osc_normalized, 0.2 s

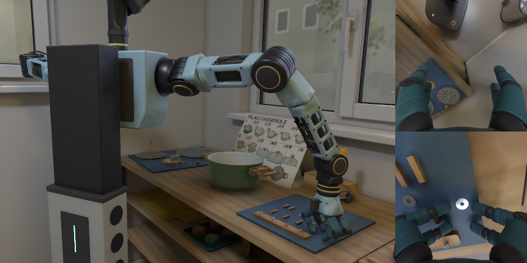R 122 -647 3, -1 0 -100, -69 -73 1, 28, tips 19 -22 109, 19 22 109, -19 22 109, -19 -21 109. L 349 286 289, -1 0 -100, -30 95 0, 112, tips 19 66 131, 19 -66 131, -19 -66 131, -19 66 131. Base. Camera -799 -678 446, 89 42 -16, 42 -91 1

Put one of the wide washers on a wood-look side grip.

[0.001, -0.002, -0.012, 0.000, 0.000, 0.000, 0.49, 0.000, 0.000, 0.000, 0.000, 0.000, 0.000, 0.000, 0.000, 0.000, 0.000, 0.000, 0.000, 0.000, 0.000, 0.000, 0.000, 0.000, 0.000, -1.00, 0.000, 0.000, 0.000, 0.000, 0.000, 0.000, 0.000, 0.000, 0.000, 0.000, 0.000, 0.000, 0.000, 0.000, 0.000]
